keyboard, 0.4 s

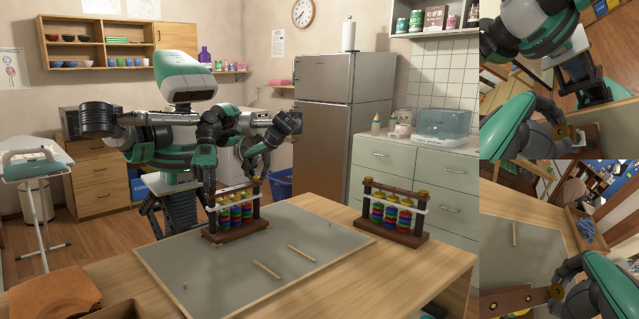R -95 369 992, 1 100 0, -2 0 -100, 21, tips 15 29 124, 24 64 125, 6 66 126, -10 42 56, -22 42 51. L 53 369 1097, -1 100 0, 85 1 -53, 21, tips 17 -30 124, 24 -65 125, 6 -67 125, -10 -42 56, -22 -42 51. Base. Camera 557, 0 27 96, 100 2 0

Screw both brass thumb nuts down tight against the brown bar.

R> x14 thumb 0 -5 2 index -1 2 1 middle -1 2 1 L> d1 f2 w1 x15 thumb -1 1 -1 ring 0 -2 -1
